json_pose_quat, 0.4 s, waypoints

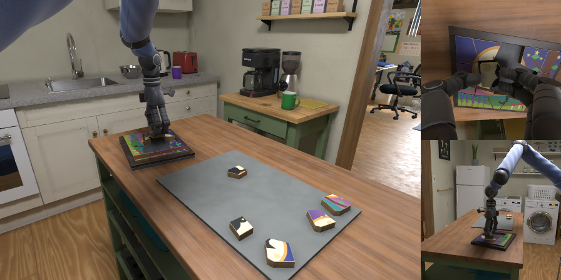R 687 233 51, 0 -2 -100, -16 -99 2, 31, tips 0 -29 159, 15 25 160, -15 25 160. Base. Camera 259 -584 403, 60 70 -39, 76 -65 0
{"arm": {"position": [0.687, 0.233, 0.051], "rotation": [0.010, 0.997, -0.082, 0.000], "gripper": 0.031, "thumb": [0.000, -0.029, 0.159], "index": [0.015, 0.025, 0.160], "middle": [-0.015, 0.025, 0.160]}, "base": [0.000, 0.000, 0.000]}

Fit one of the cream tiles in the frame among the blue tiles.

{"arm": {"position": [0.688, 0.234, 0.044], "rotation": [0.013, 0.996, -0.087, -0.001], "gripper": 0.027, "thumb": [0.000, -0.027, 0.158], "index": [0.015, 0.023, 0.160], "middle": [-0.015, 0.023, 0.160]}, "base": [0.000, 0.000, -0.001]}
